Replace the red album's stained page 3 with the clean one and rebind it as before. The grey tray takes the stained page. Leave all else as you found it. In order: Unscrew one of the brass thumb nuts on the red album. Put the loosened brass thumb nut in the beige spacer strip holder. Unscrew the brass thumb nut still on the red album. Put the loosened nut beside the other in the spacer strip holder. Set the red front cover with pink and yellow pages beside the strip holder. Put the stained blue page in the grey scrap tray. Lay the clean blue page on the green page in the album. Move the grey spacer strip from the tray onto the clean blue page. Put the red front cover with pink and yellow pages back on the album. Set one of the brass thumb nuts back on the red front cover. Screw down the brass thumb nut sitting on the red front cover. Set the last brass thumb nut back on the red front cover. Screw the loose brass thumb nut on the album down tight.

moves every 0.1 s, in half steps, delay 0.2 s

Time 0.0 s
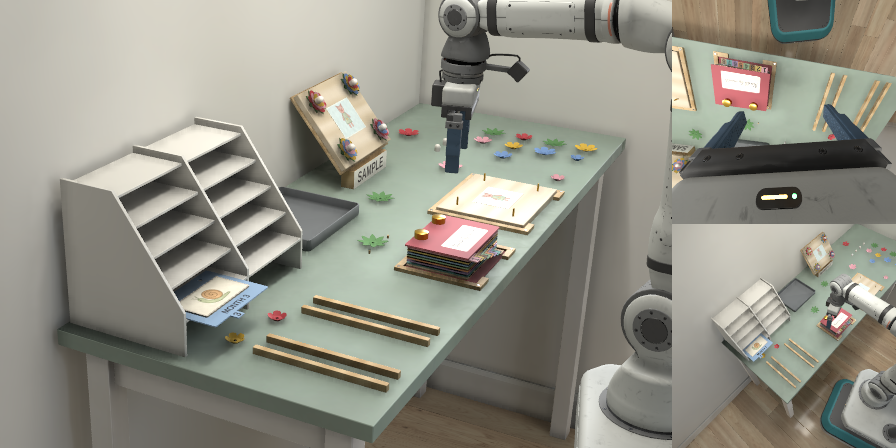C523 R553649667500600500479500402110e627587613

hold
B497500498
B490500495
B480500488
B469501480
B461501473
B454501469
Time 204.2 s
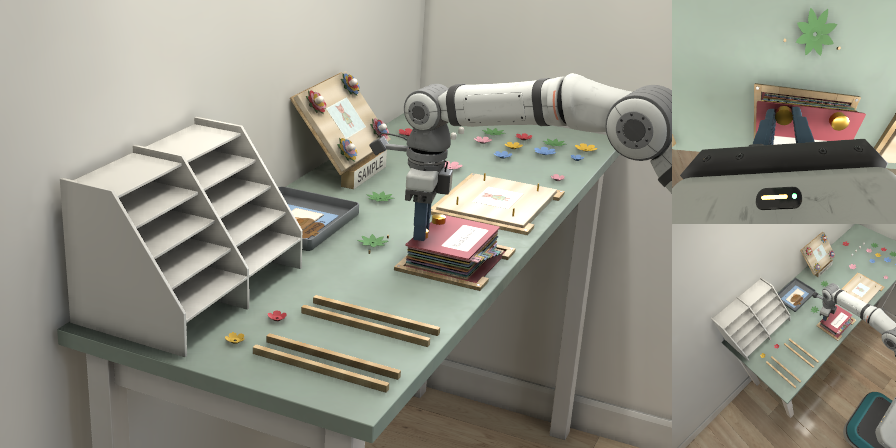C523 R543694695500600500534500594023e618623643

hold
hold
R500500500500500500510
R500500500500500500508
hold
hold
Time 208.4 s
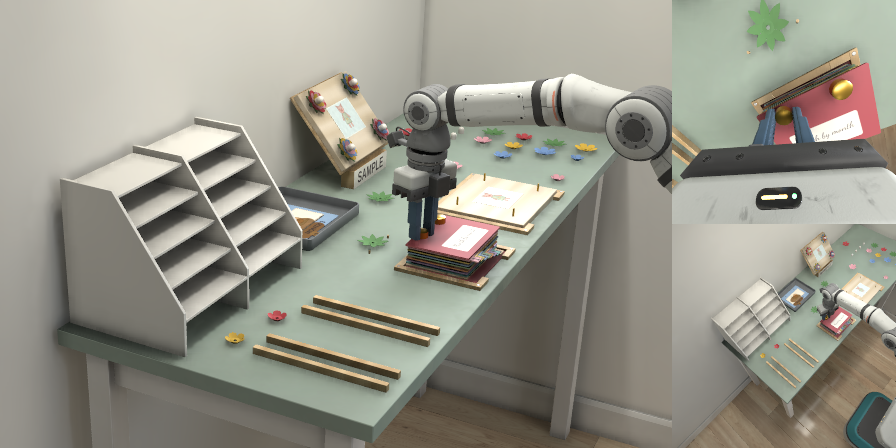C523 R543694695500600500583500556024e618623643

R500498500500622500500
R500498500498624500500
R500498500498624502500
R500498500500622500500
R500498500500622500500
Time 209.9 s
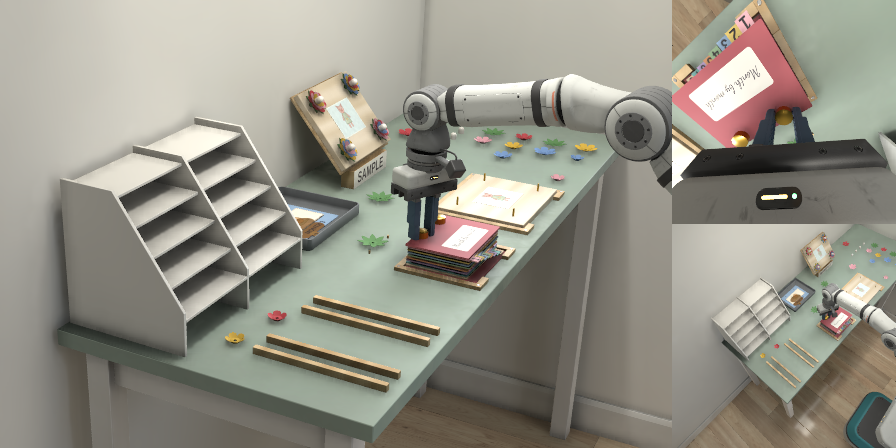C523 R543694696500600500408500461024e618623643

R500498500500622500500
R500498500500622500500
R500498500500624502500
R500498500500624502500
R500498500500624502500
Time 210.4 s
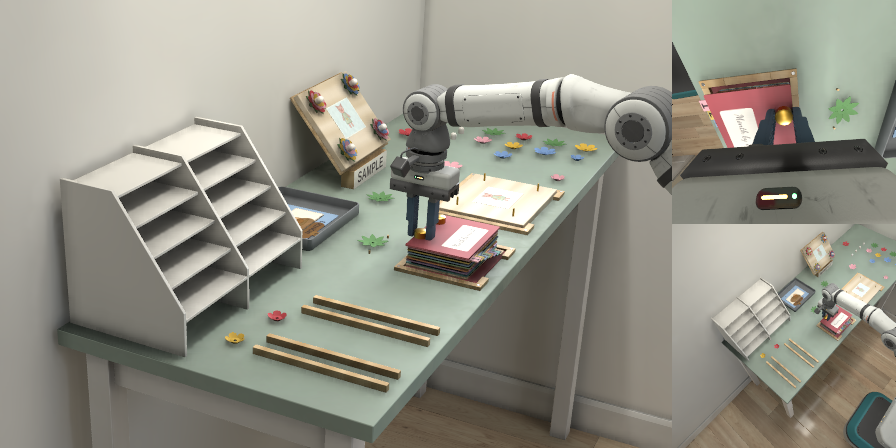C523 R543694696500600500425500566024e618623643

R500498500500622500500
R500498500500622500500
R500498500500596500500
R500498500500550502500
hold
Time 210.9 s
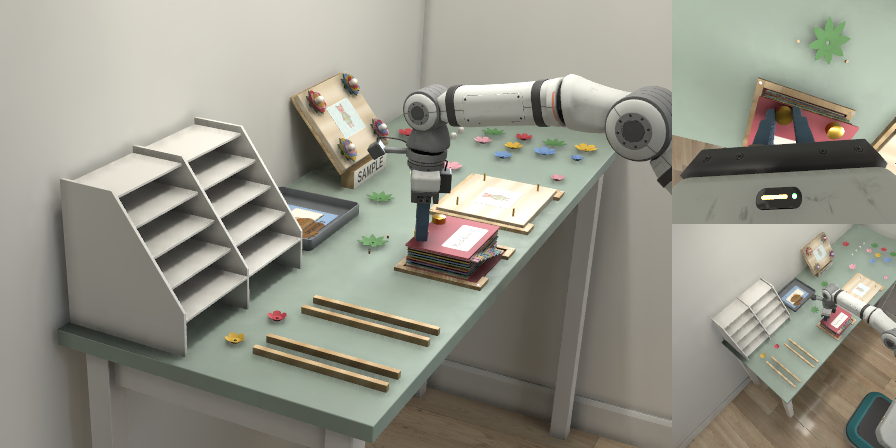C523 R543694695500600500525500597024e618623643

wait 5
R500496500
hold
R500496500500500500500
hold
R500496500500500500510
R500496500500500500507
hold
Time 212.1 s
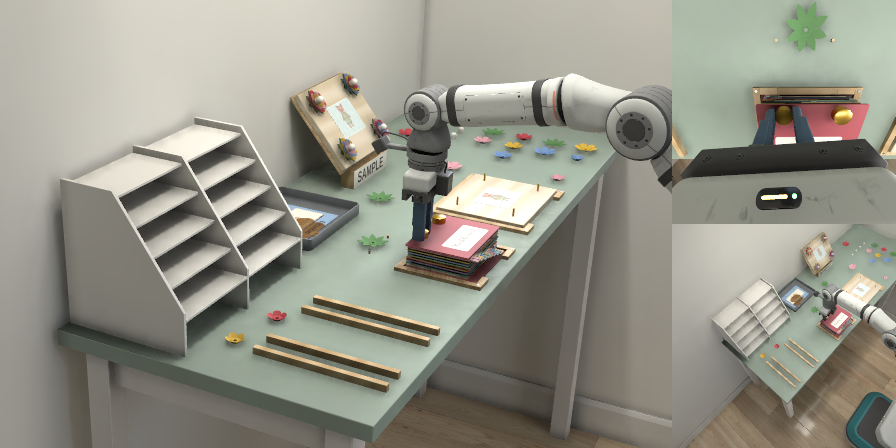C523 R543694696500600500537500593024e618623643

hold
R500502500500492500500
R500502500500450500500
R502500498500404500500
R502500500500382500500
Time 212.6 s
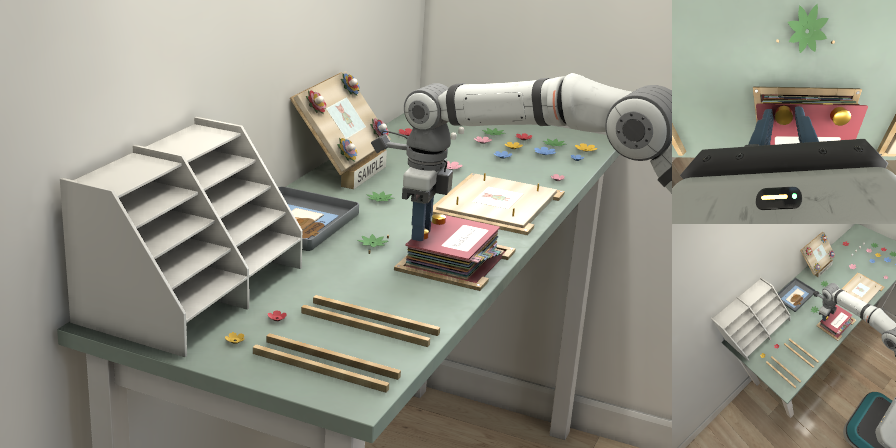C523 R543694696500600500523500597031e618623643

R500500500500378500500
R500500500502378500500
R500500500502378500500
R500498500500376500500
R500500500500376500500
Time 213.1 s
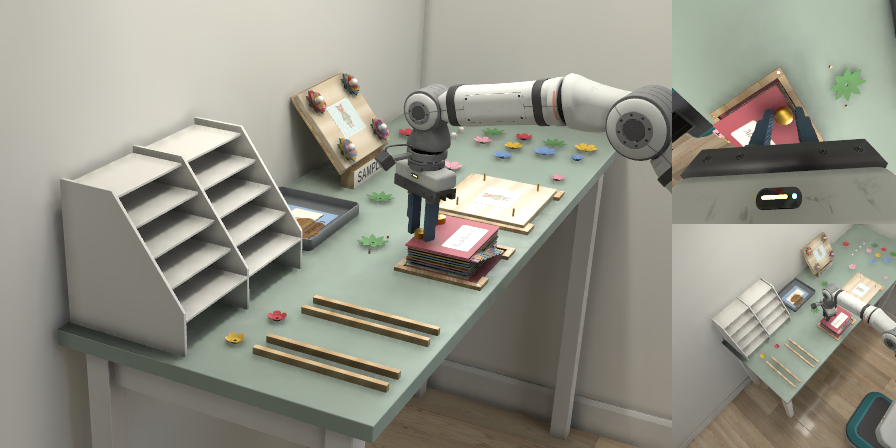C523 R543694695500600500417499556031e619623643

R500500500500378500500
R502498498502378500500
R500500500502376500500
R500498500500376500500
R500500500500378498500
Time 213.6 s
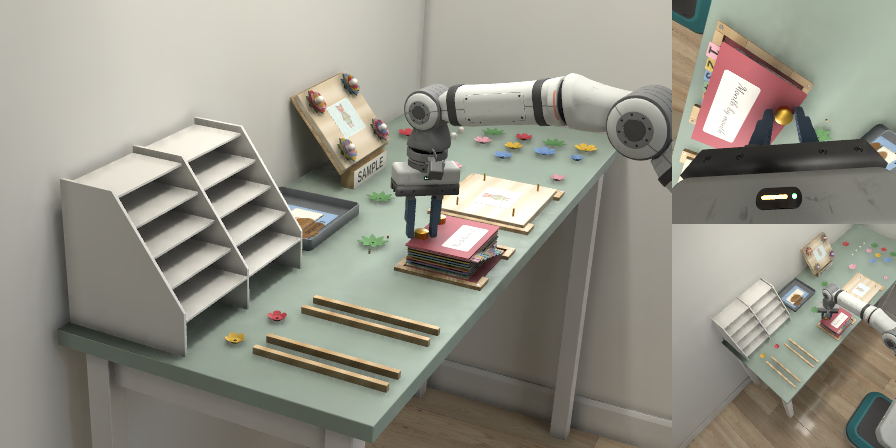C523 R543694695499600501408500460031e619623643

R500500500500378500500
R500500498500376500500
R502498500502376500500
R500500500502378500500
R500498500500378500500
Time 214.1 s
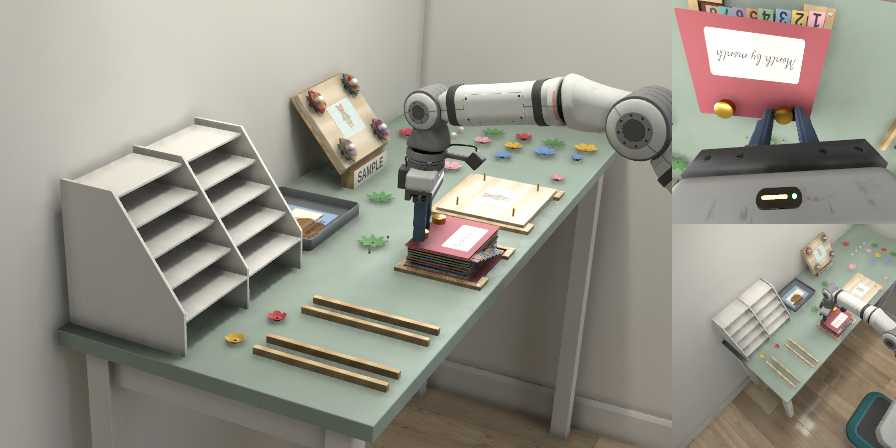C523 R543694695500600500508500400031e618623643

R500500500500378500500
R502500500502376500500
R502500500502376500500
R500498500500378500500
R500498500500378500500
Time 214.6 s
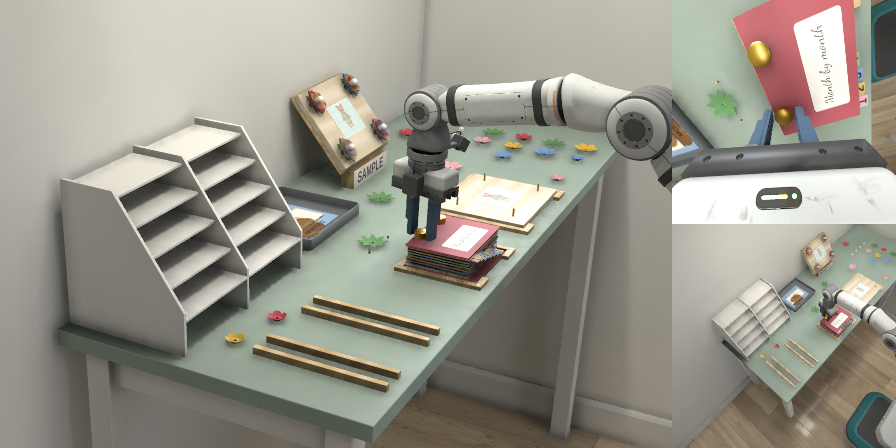C523 R543694695500600500593500463031e618623643

R500500500500378500500
R500500500500376500500
R500500500500384500469
R500498500500426500500
hold
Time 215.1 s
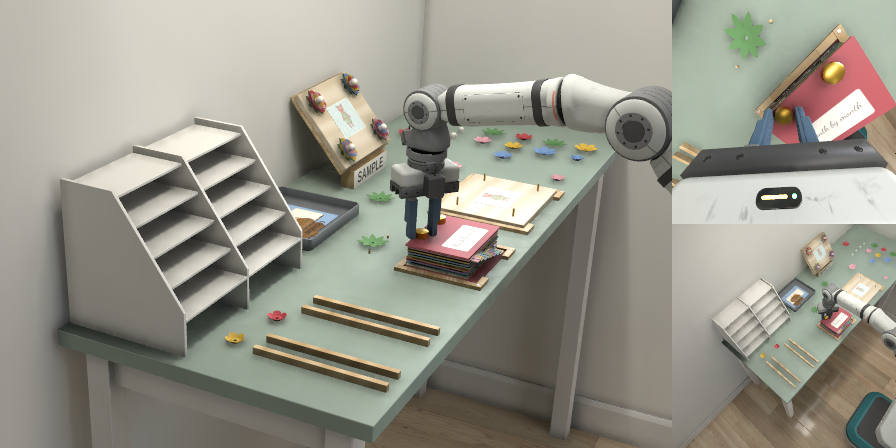C523 R543694696500600500582500557031e618623643

R500500500
hold
hold
R500502500500508500500
R500502500500550500500
R500502500500594500500
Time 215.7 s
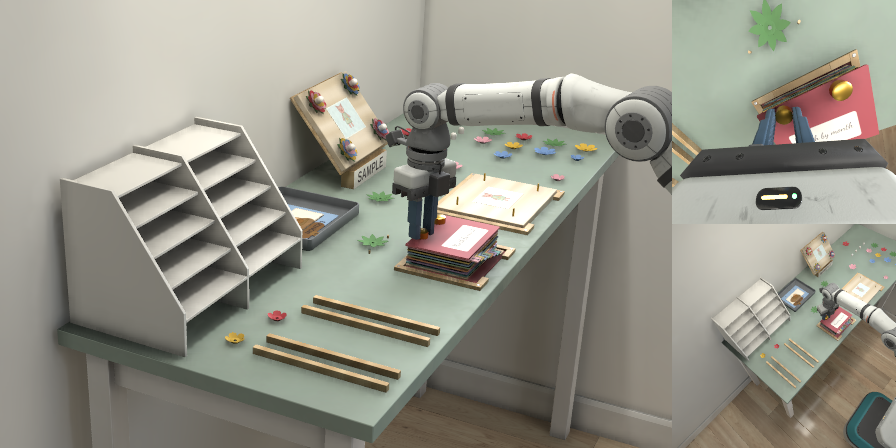C523 R543694696500600500576500565024e618623643

R500502500500618500500
R500502500500624500500
R500502500500624500500
R500502500500624500500
R500502500500624500500
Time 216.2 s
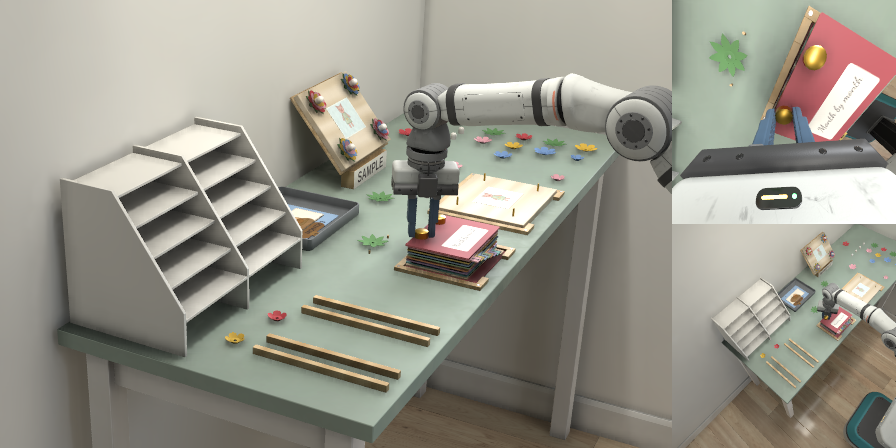C523 R543694696500600500599500483024e618623643

R500502500500624500500
R500502500500624500500
R500502500500624500500
R500502500500624500500
R500502500500624502500
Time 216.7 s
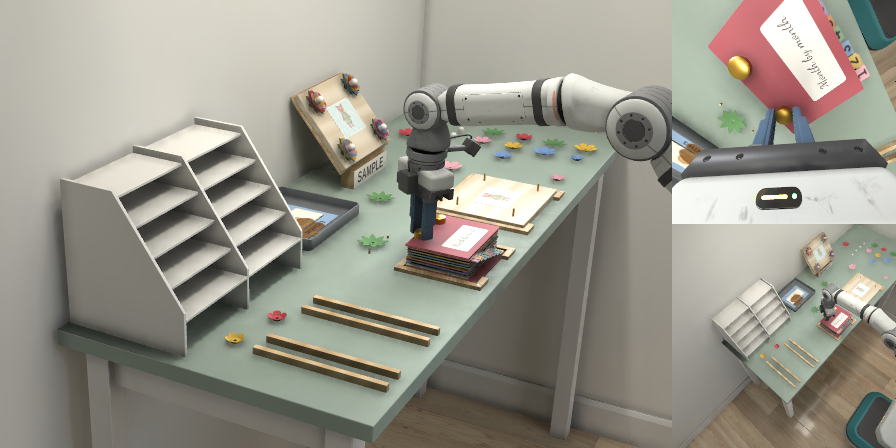C523 R543694696500600500528500404024e618623643

R500502500500624502500
R500502500498624500500
R500502500498624500500
R500502500498624500500
R500502500500624502500
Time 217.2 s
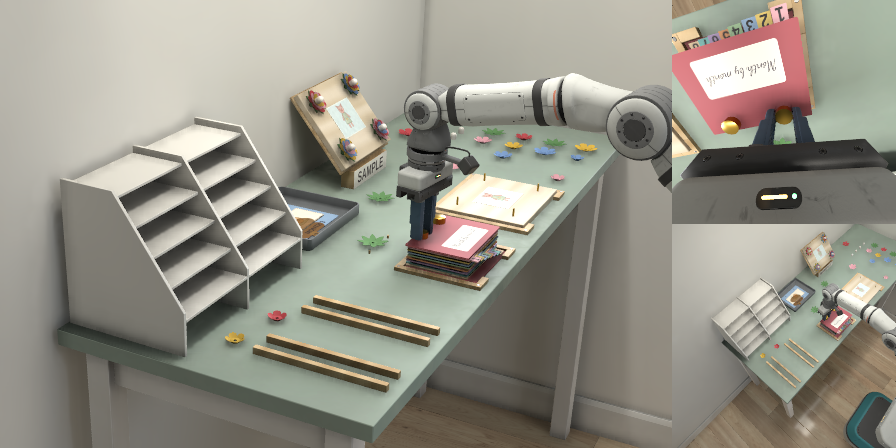C523 R543694695500600500426500433024e618623643

R500502500500624502500
R500502500498624502500
R500502500498622500500
R500502500500622500500
R500500500500624500500
